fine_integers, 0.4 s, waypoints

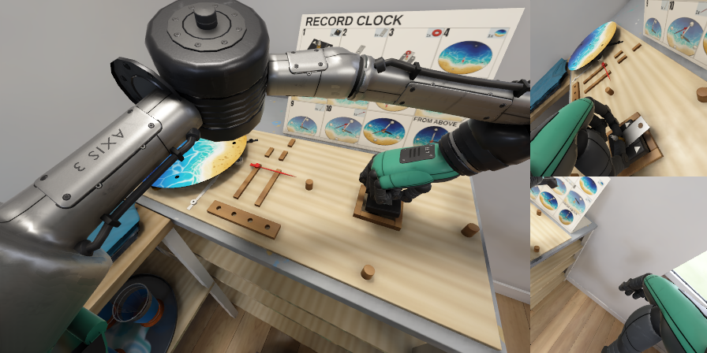R 327 -449 244, 0 0 -100, 100 0 0, 96, tips 15 -12 123, 21 106 124, 4 106 125, -13 107 122, -28 104 102. L 490 -44 44, 0 -1 -100, -8 -100 1, 0, tips 18 -35 106, 20 -55 108, 7 -45 63, -10 -42 56, -22 -42 51. Base. Head 23 32. Camera 191 35 369, 62 33 -71, 38 -92 -10
32705,-44940,24371,-22220,-22191,30,9600,1493,-1204,12306,2111,10565,12424,394,10633,12532,-1255,10668,12163,-2816,10436,10223,49034,-4432,4357,31294,-1218,68,3,1782,-3487,10622,1968,-5455,10841,666,-4525,6291,-1015,-4242,5614,-2187,-4153,5113,0,0,0,3985,5592

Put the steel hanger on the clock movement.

32749,-44892,24359,-22204,-22208,-14,9600,1492,-1200,12307,2112,10563,12425,394,10632,12533,-1256,10667,12163,-2816,10435,10224,49052,-4282,4277,31683,-1234,127,0,1882,-4388,10223,2065,-4615,10295,669,-4492,6281,-1026,-4265,5579,-2122,-4070,5182,23,28,-3,3981,5590
